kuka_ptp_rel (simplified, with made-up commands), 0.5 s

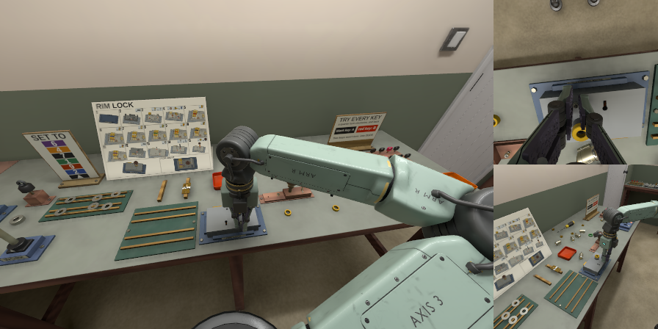R joints 81 108 -72 135 -64 89 64, 536 -45 55, 0 0 -100, 12 99 0, 8. Torso joints 548. Base. Camera 241 -14 490, 78 -13 -61, -16 -99 0

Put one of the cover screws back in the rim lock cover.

PTP_REL {A1 -1.32, A2 0.04, A3 -0.02, A4 -0.57, A5 -0.07, A6 0.31, A7 56.30}
GRIP(5.3)
SET_torso({t1 -1.6})
